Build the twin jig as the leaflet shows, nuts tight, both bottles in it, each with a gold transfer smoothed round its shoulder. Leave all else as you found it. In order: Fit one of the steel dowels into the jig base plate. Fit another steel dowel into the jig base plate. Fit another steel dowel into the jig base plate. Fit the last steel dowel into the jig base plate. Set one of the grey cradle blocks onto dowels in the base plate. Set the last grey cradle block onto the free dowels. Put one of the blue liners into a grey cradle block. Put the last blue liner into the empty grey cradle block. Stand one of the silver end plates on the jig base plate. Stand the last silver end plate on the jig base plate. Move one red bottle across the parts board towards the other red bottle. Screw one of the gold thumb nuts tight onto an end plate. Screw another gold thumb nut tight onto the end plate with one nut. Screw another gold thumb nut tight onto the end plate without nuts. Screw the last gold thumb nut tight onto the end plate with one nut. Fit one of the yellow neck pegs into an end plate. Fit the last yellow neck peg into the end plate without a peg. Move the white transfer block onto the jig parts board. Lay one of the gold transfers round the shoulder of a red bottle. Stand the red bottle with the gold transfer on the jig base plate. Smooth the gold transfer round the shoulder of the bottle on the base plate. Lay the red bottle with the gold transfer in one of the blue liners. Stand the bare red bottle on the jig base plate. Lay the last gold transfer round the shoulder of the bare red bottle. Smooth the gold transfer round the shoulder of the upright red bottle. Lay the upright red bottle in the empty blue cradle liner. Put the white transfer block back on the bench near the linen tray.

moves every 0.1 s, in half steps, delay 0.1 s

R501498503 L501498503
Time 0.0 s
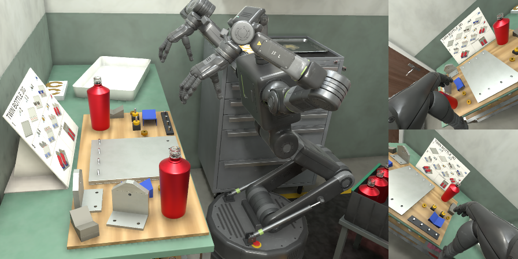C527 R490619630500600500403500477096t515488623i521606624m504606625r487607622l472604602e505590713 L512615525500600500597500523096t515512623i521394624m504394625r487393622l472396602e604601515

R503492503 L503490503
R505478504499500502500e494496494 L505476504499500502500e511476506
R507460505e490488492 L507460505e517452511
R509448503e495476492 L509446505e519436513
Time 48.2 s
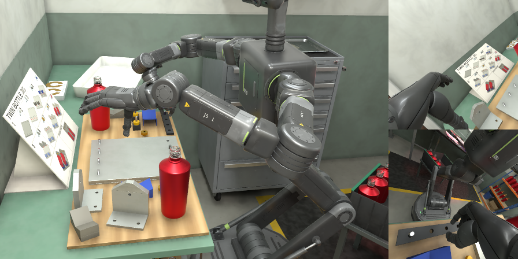C527 R480673623499600498588499453010t515529625i515565626m507543574r490540566l478539560e509618688 L450614477459589521586546476096t515512623i521394624m504394625r487393622l472396602e560607434

R488500598504518499500
R492508567502512501500
R495516537502506501500
R499514515
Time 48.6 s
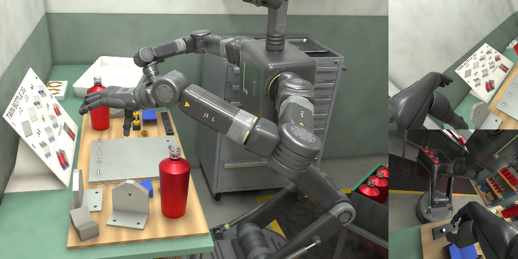C527 R478675639499600499583500445010t515529625i515565626m507543574r490540566l478539560e516617693 L450614477459589521586546476096t515512623i521394624m504394625r487393622l472396602e560607435

R501506504502502501500
R502500501
R502500501
hold
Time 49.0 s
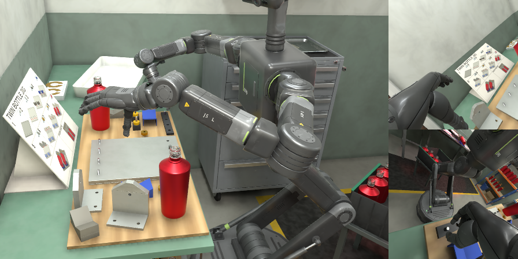C527 R478676639499600500583501444010t515529625i515565626m507543574r490540566l478539560e517617693 L450614477459589521586546476096t515512623i521394624m504394625r487393622l472396602e560607435

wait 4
R501498498
hold
hold
hold
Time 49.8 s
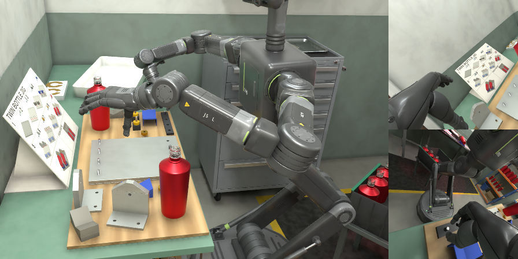C527 R478676639499600500583501444010t515529625i515565626m507543574r490540566l478539560e516617693 L450614477459589521586546476096t515512623i521394624m504394625r487393622l472396602e560607435

R503508499501500498500
R503518499
R503522499
R502518501
R502510501
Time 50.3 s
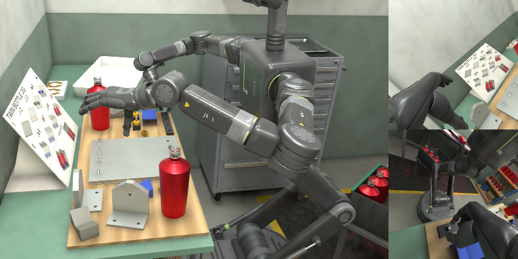C527 R478680639500600500583500444010t515529625i515565626m507543574r490540566l478539560e516618693 L450614477459589521586546476096t515512623i521394624m504394625r487393622l472396602e560607435

hold
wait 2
Rt500506500i500494500
hold
Rt500506500i500494500
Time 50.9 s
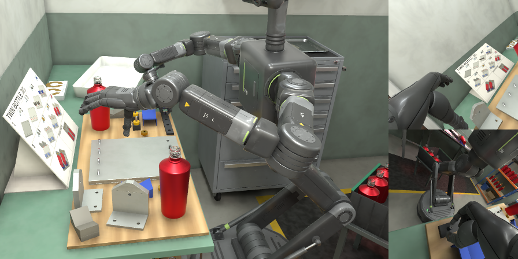C527 R478681639500600500583500444006t515532625i515562626m507543574r490540566l478539560e516618693 L450614477459589521586546476096t515512623i521394624m504394625r487393622l472396602e560607435

Rt500506500i501494500
Rt500506500i501494500
Rt501504498i501495498
Rt501509496i502490496m500500498r500500498l501501498
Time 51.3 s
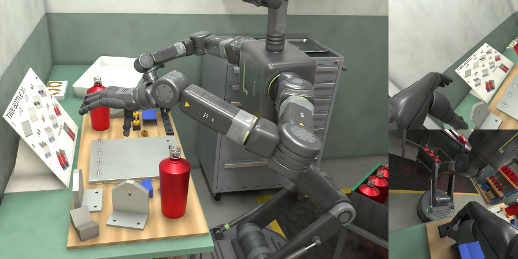C527 R478681639500600500583500444000t515536626i516558627m507543574r490540566l478539560e516618693 L450614477459589521586546476096t515512623i521394624m504394625r487393622l472396602e560607435

Rt502515494i503485494m500500497r500500497
Rt502516494i503484494m500500497r500500497l501500497
Rt502516494m500500497r500500497l500500497
Rm500500497r500500497
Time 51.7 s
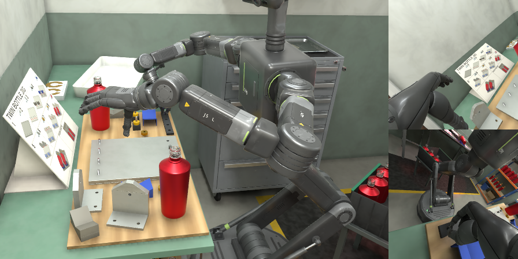C527 R478681639500600500583500444000t515538624i518557626m507543571r490540563l479539557e516618693 L450614477459589521586546476096t515512623i521394624m504394625r487393622l472396602e560607435

Rt502515495i501484493m500500497r500500497l500500498
Rm500500497r500500497l501501498
R500488500
R500470500t503516495m500500497r500501497l500501498
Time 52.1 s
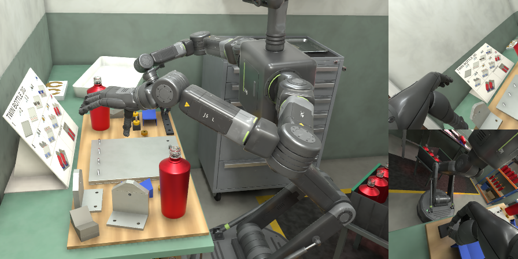C527 R478681639500600500583500444000t514537624i517556625m507544567r490540559l479540554e516618693 L450614477459589521586546476096t515512623i521394624m504394625r487393622l472396602e560607435

R504462484500506500500
R508470454500516500500
R510482427500526500500t504516494i502485494m500501498r499501499l500501498
R511490412498532499500e484502490
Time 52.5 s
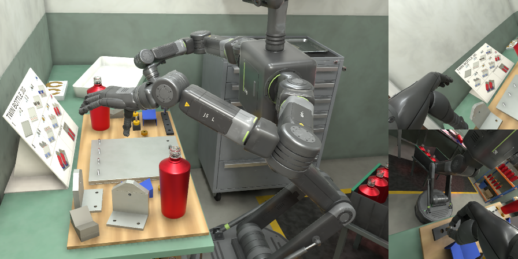C527 R479674633500600500578500438000t514537624i517556625m507544565r490541557l478541552e515618692 L450614477459589521586546476096t515512623i521394624m504394625r487393622l472396602e560607435

R511494406498536499500e479500486
R511494404500536500500r500502499
R511494404500536500500
R512496402498536499500
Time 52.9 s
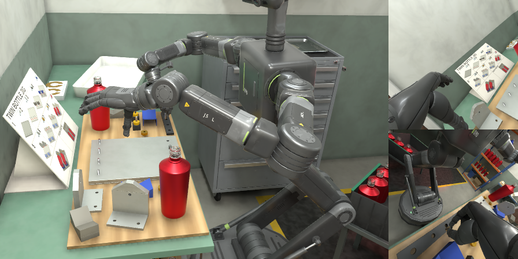C527 R481673613501600501560500420000t515537624i517556625m507545563r490542556l478542551e510619688 L450614477459589521586546476096t515512623i521394624m504394625r487393622l472396602e560607434

R511496404497536501500
R511496404499536502500e466504471
R513494407499534502500e462502465
R511494410497534501500e461504460
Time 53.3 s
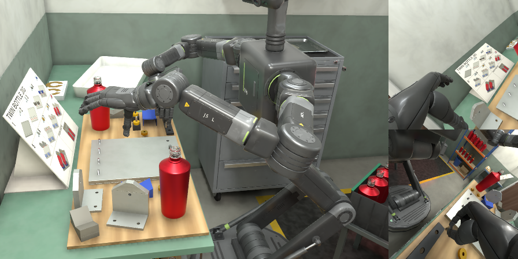C527 R483673592500600501537500407000t515537624i517556625m507545563r490543556l478542551e502620682 L450614477459589521586546476096t515512623i521394624m504394625r487393622l472396602e560607434

R510498427498528499500e468506465
R507502451498518499500e477504475
R505504474499510502500
R502504488499506502500
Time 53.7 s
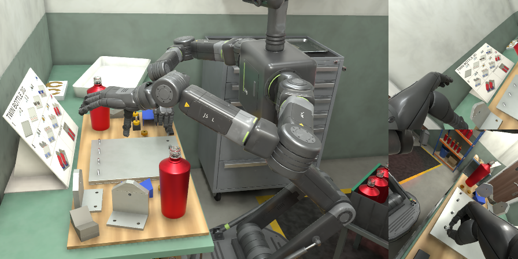C527 R484673578501600500521500402000t515537624i517556625m507545563r490543556l478542551e497621676 L450614477459589521586546476096t515512623i521394624m504394625r487393622l472396602e560607434

hold
hold
hold
Rt505516494
hold
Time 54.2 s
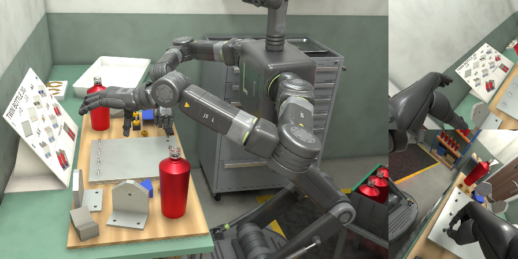C527 R484673577500600500519500402000t515537624i517556625m507545563r490543556l478542551e497621676 L450614477459589521586546476096t515512623i521394624m504394625r487393622l472396602e560607434

hold
hold
hold
R503498503t500511496i501489496
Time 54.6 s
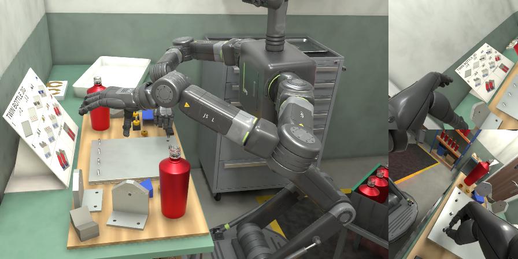C527 R484673577500600500519500402000t519537624i517556625m507545563r490543556l478542551e497621676 L450614477459589521586546476096t515512623i521394624m504394625r487393622l472396602e560607434

Rt498507498i500493498
Rr500500501l500500501
Rm500500501
hold
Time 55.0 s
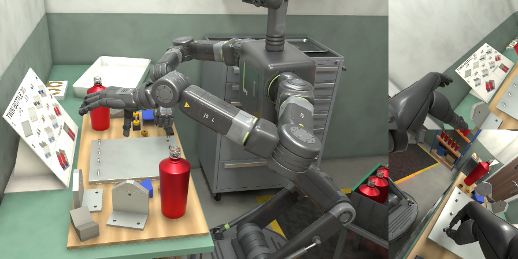C527 R485673578500600500519500402000t517537624i516557626m507545563r490543556l478542551e497621676 L450614477459589521586546476096t515512623i521394624m504394625r487393622l472396602e560607434

R502500501
R502508501
R502518501
R500518500
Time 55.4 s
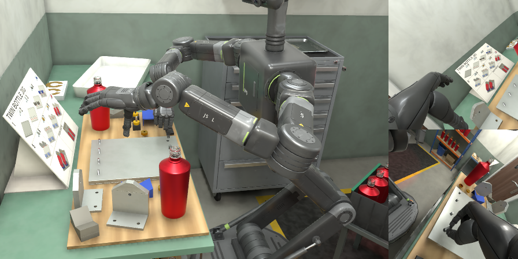C527 R485675578500600500519500402000t517537624i516557626m507545564r490543557l478542551e497622676 L450614477459589521586546476096t515512623i521394624m504394625r487393622l472396602e560607434

R499514502
hold
hold
hold
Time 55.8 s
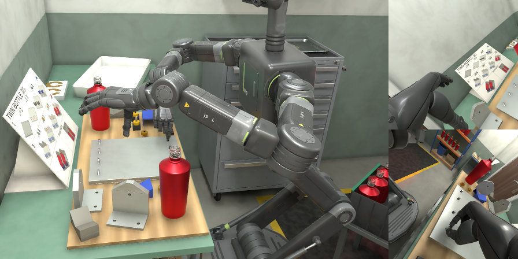C527 R484678578500600500519500402000t517537624i516557626m507545564r490543557l478542551e497623675 L450614477459589521586546476096t515512623i521394624m504394625r487393622l472396602e560607434

R502506501t498507498
R502512501
hold
hold
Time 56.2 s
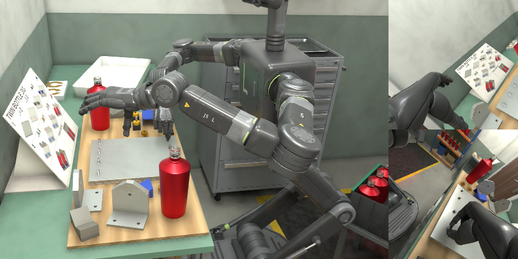C527 R484679578500600500519500402000t515537624i516557626m507545564r490543557l478542551e497624675 L450614477459589521586546476096t515512623i521394624m504394625r487393622l472396602e560607434

hold
Rt501504499i501496499
Rt501500500i500500501
R501496503t500499500i500501500
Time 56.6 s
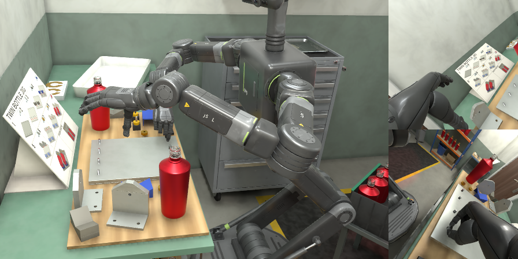C527 R484679577500600500519500402000t515537625i516558626m507545564r490543557l478542551e497624675 L450614477459589521586546476096t515512623i521394624m504394625r487393622l472396602e560607434

R501492503t500498500i500501499
R502484501t500498500i500502499
R502478501t500497500i500503500
R502476501t500494500i499506500m500500502r500499502l501498502
